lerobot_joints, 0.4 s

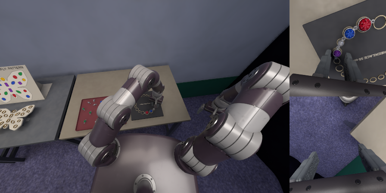R joints 37 17 29 108 0 26 -12, 327 -391 137, 0 1 -100, 43 91 0, 94. L joints -33 50 15 85 0 29 16, 433 -52 46, 0 1 -100, 29 96 0, 32. Torso joints 751. Base. Camera 13 3 794, 55 4 -83, 7 -100 0
{"right_j1.pos": 37.3, "right_j2.pos": 17.0, "right_j3.pos": 29.2, "right_j4.pos": 108.2, "right_j5.pos": 0.3, "right_j6.pos": 25.8, "right_j7.pos": -12.4, "right_grip.pos": 100, "left_j1.pos": -32.9, "left_j2.pos": 50.3, "left_j3.pos": 15.3, "left_j4.pos": 85.4, "left_j5.pos": -0.2, "left_j6.pos": 29.3, "left_j7.pos": 16.3, "left_grip.pos": 34, "t1.pos": 751.1, "forward.pos": 0.0, "left.pos": 0.0, "turn_left.pos": 0.0}

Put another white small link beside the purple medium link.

{"right_j1.pos": 37.3, "right_j2.pos": 17.0, "right_j3.pos": 29.2, "right_j4.pos": 108.2, "right_j5.pos": 0.3, "right_j6.pos": 25.8, "right_j7.pos": -12.4, "right_grip.pos": 100, "left_j1.pos": -26.1, "left_j2.pos": 42.8, "left_j3.pos": 18.8, "left_j4.pos": 94.4, "left_j5.pos": -0.3, "left_j6.pos": 24.1, "left_j7.pos": 5.7, "left_grip.pos": 25, "t1.pos": 751.0, "forward.pos": 0.0, "left.pos": 0.0, "turn_left.pos": 0.0}
